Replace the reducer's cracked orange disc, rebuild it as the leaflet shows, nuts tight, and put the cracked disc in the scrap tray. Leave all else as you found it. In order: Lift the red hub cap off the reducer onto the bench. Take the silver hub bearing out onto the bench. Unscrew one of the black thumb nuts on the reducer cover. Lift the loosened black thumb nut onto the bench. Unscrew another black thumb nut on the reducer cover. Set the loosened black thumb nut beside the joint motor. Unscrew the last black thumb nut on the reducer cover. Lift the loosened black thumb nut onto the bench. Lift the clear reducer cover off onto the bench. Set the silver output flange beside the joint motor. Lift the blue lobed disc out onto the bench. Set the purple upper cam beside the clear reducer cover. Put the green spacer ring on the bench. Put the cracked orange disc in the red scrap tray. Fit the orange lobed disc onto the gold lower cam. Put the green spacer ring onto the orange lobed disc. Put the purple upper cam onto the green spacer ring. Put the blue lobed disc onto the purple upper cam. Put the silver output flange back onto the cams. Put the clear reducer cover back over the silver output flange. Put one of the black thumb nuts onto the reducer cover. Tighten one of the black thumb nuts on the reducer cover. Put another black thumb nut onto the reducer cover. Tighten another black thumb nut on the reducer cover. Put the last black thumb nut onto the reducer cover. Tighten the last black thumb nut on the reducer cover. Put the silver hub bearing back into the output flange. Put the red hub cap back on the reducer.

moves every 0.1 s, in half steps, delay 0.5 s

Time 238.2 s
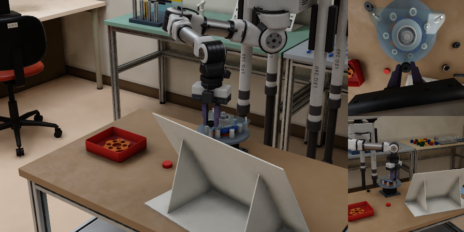C524 R529672623499600499588500452024e505611709

R500504500499628498500
R500504500500620500500
R500504500500578500500
hold
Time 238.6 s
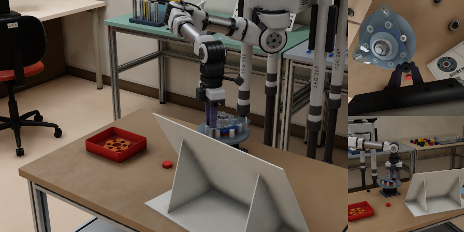C524 R529672623499600499517499402024e506606709

hold
R500504500500500500500
hold
hold
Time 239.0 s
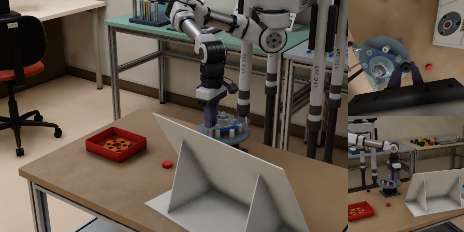C524 R529672623499600499437499422024e508600709

R500500500500500500500
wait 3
R500500500500500500510
R500500500500500500508
hold
hold
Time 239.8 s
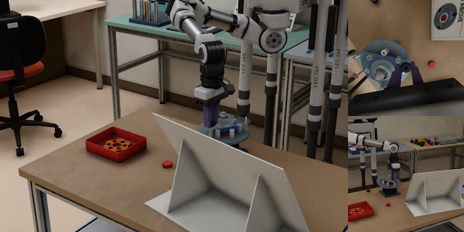C524 R529672623499600499432499426024e509599709

R500500500500496500500
R500502500500458500500
R500504500500410500500
R500504500500380500500
R500502500500374500500
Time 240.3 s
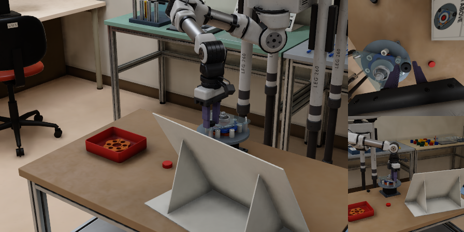C524 R529672623499600499432499426034e509599709

R500500500500372500500
R500500500500372500500
R500498500498372501500
R500500500500372500500
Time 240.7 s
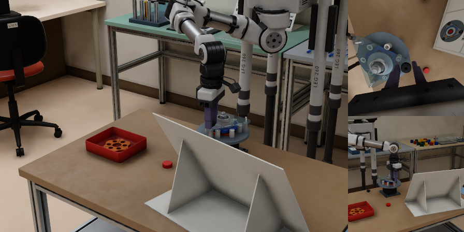C524 R529672623500600499467499406032e508601709

R500500500500372500500
R500500500500372500500
R500500500500374500500
R500500500498374501500
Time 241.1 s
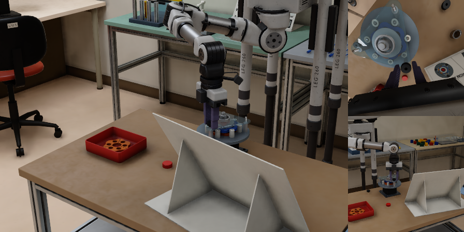C524 R529672623500600499553500415032e506607709

R500500500498372501500
R500500500500372500500
R500500500500372500500
R500500500500372500500
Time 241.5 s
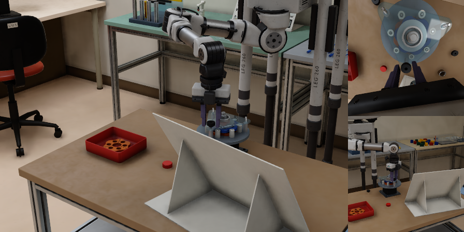C524 R529672623500600499599500489032e505612709

R500500500500372500500
R502500499501374502500
R502500499500374500500
R500500500500372500500
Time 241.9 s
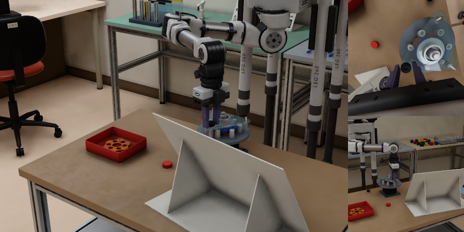C524 R529672623500600499571501570032e504616709

R498500501500372500500
R500500500500372500500
R502500499500372500500
R500500500498376501468
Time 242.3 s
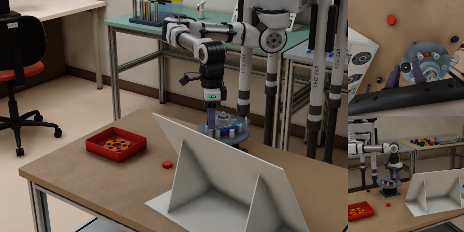C524 R529672623500600500490500599032e504619709

R500500500498414501500
R500500500500460500500
R500500500
hold
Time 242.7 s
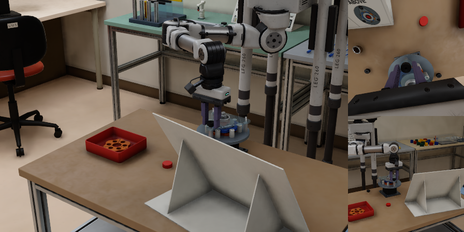C524 R529672623500600500416500554032e503622708

hold
hold
hold
R500500500500550500500
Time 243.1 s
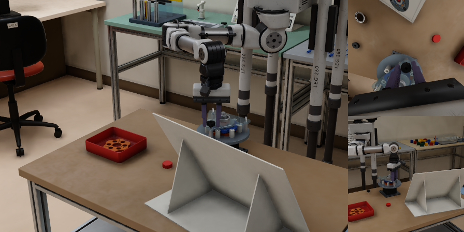C524 R529672623500600499400500506025e503623708

R500500500500600500500e500498500
R500500500500626500500
R500500500500628500500
R500500500502628499500
R500500500502628499500
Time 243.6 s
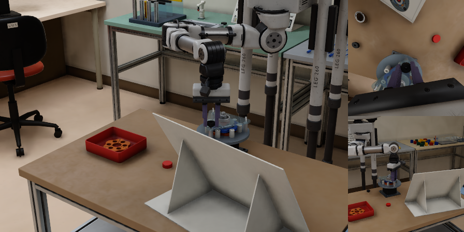C524 R529672623500600499400500508024e503623708

R500500500500628500500
R500500500500628500500
R500500500500626500500
R500500500500626500500e501490502
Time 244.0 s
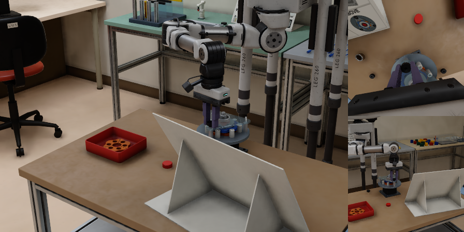C524 R529672623499600499442500581024e503622709

R500500500500628500500
R500500500499628498500
R500500500499628498500
R500500500500628500500
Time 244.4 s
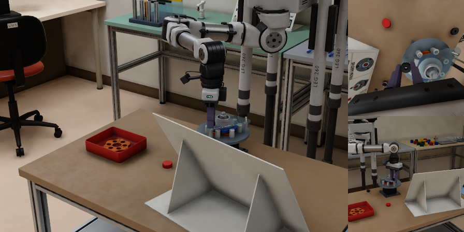C524 R529672623499600499528501596024e504618709

R500500500502628499500
R500500500499628498500
R500500500500628500500
R500500500500628500500e504482499
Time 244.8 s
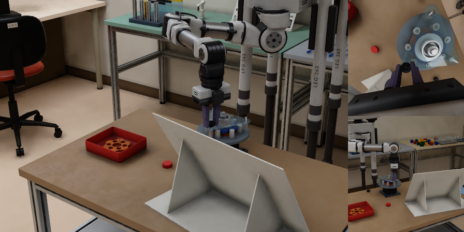C524 R529672623500600499592501539024e504616709

R500500500499628498500
R500500500499628498500
R500500500499628498500
R500500500499628498500
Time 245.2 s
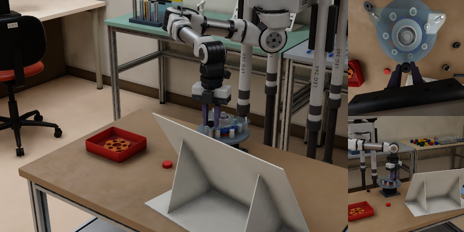C524 R529672623499600499588500452024e505611709

R500500500499628498500
R500500500499618498500
R500500500500578500500
hold
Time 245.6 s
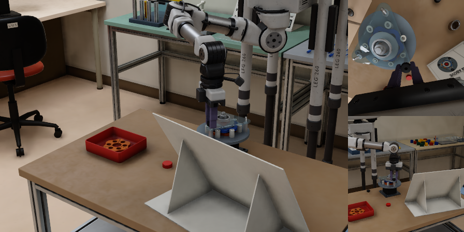C524 R529672623499600499517499402024e506606709

hold
R498500501500500500500
hold
hold
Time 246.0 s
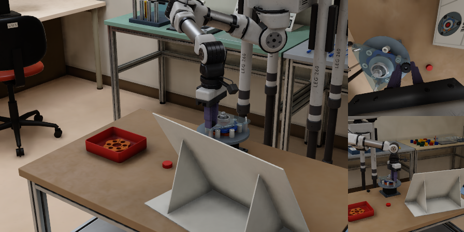C524 R529672622500600499438499422024e508600709

R500500500500500500510
R500500500500500500508
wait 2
R500500500500472500500
R500500500500426500500
R500500500500388500500
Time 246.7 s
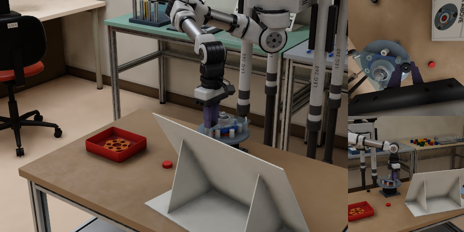C524 R529672622500600499433499426024e508599709

R500500500500374500500
R500500500500372500500e488538501
R500500500500372500500
R500500500498372501500
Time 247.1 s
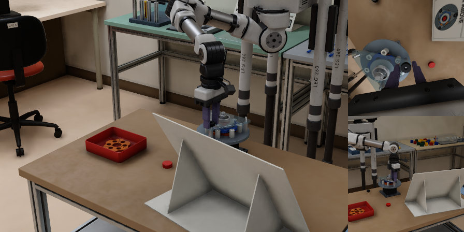C524 R529672623500600499438499422032e508599709

R500500500498372501500
R502502499500374500500
R500500500500374500500
R500500500500372500500
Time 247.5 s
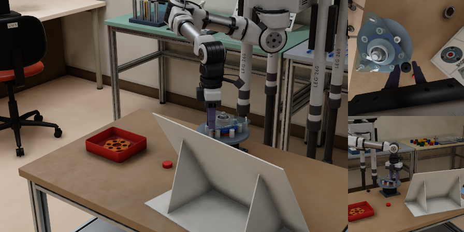C524 R529672623500600500515500401032e506605709

R500500500500372500500
R502500499500372500500
R500500500498372501500
R500500500498372501500
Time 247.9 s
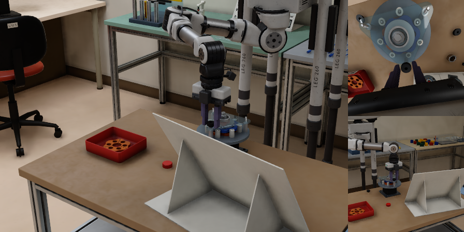C524 R529672623500600499587500450032e505611709

R500500500500372500500
R500500500500372500500
R500500500501374502500
R500500500501374502500
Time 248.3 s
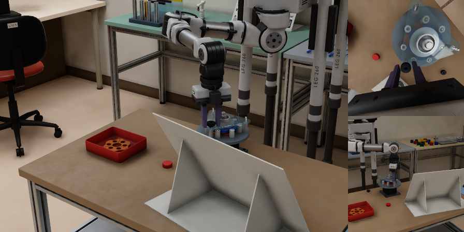C524 R529672622500600499593500537032e504615709

R500500500500372500500
R500500500500372500500
R500500500500372500500
R502500499500372500500
